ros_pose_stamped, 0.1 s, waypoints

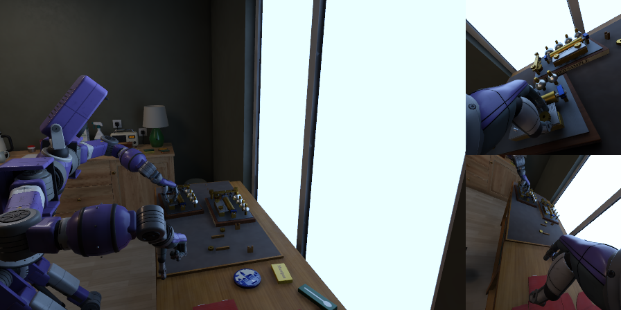R 471 -430 206, 0 0 -100, 54 84 0, 47, tips 15 4 124, 15 89 126, 7 43 74, -10 40 66. L 504 319 85, 3 0 -100, -94 -33 -3, 18, tips 16 -31 124, 23 -64 125, 6 -63 125, -10 -40 59. Base. Camera 456 -1191 748, 25 93 -27, 97 -26 0
right_pose: {position: {x: 0.4706, y: -0.4301, z: 0.2059}, orientation: {x: 0.282, y: 0.959, z: -0.001, w: 0.002}}
right_gripper: {position: 0.0473}
right_thumb: {thumb_x: 0.0150, thumb_y: 0.0040, thumb_z: 0.1243}
right_index: {index_x: 0.0151, index_y: 0.0893, index_z: 0.1256}
right_middle: {middle_x: 0.0065, middle_y: 0.0433, middle_z: 0.0741}
right_ring: {ring_x: -0.0099, ring_y: 0.0402, ring_z: 0.0657}
left_pose: {position: {x: 0.5037, y: 0.3191, z: 0.0851}, orientation: {x: -0.816, y: 0.577, z: -0.013, w: 0.008}}
left_gripper: {position: 0.0177}
left_thumb: {thumb_x: 0.0156, thumb_y: -0.0307, thumb_z: 0.1237}
left_index: {index_x: 0.0231, index_y: -0.0636, index_z: 0.1247}
left_middle: {middle_x: 0.0057, middle_y: -0.0633, middle_z: 0.1250}
left_ring: {ring_x: -0.0099, ring_y: -0.0404, ring_z: 0.0586}
base: {forward: 0.0000, left: 0.0000, turn_left: 0.000}

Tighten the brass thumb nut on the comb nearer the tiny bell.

right_pose: {position: {x: 0.4706, y: -0.4298, z: 0.2058}, orientation: {x: 0.282, y: 0.959, z: -0.001, w: 0.002}}
right_gripper: {position: 0.0463}
right_thumb: {thumb_x: 0.0149, thumb_y: 0.0046, thumb_z: 0.1242}
right_index: {index_x: 0.0152, index_y: 0.0895, index_z: 0.1256}
right_middle: {middle_x: 0.0066, middle_y: 0.0433, middle_z: 0.0742}
right_ring: {ring_x: -0.0100, ring_y: 0.0406, ring_z: 0.0648}
left_pose: {position: {x: 0.5037, y: 0.3190, z: 0.0840}, orientation: {x: -0.675, y: 0.737, z: -0.011, w: 0.008}}
left_gripper: {position: 0.0038}
left_thumb: {thumb_x: 0.0146, thumb_y: -0.0427, thumb_z: 0.1207}
left_index: {index_x: 0.0223, index_y: -0.0584, index_z: 0.1234}
left_middle: {middle_x: 0.0057, middle_y: -0.0571, middle_z: 0.1228}
left_ring: {ring_x: -0.0099, ring_y: -0.0411, ring_z: 0.0573}
base: {forward: -0.0003, left: 0.0001, turn_left: 0.000}
